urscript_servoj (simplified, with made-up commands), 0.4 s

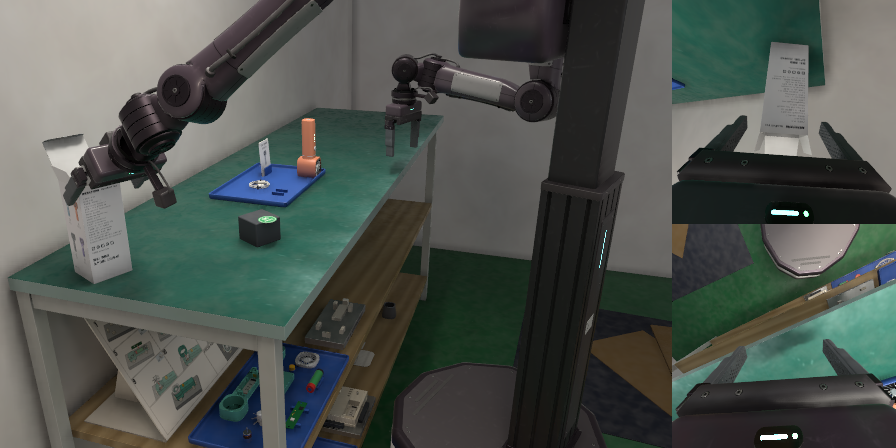R joints -6 -6 1 106 -30 -102 28, 410 -167 61, 0 0 -100, 0 100 0, 110. L joints 65 96 -111 69 9 30 89, 438 694 166, 78 -6 -62, 8 100 0, 104. Torso joints 820. Base. Camera -417 1181 473, 57 -73 -38, -79 -62 0
right: servoj([-0.1011, -0.1085, 0.0153, 1.8576, -0.5268, -1.7824, 0.4907])
right: rq_move(0)
left: servoj([1.1268, 1.6807, -1.9401, 1.2100, 0.1652, 0.5219, 1.5538])
left: rq_move(14)
set_torso([0.820])
set_base([0.000, 0.000, 0.0000])

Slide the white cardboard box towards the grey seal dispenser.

right: servoj([-0.1000, -0.1083, 0.0152, 1.8566, -0.5267, -1.7824, 0.4909])
left: servoj([1.1206, 1.6316, -1.9590, 1.1657, 0.1963, 0.5157, 1.5832])
set_base([0.000, 0.000, 0.0003])
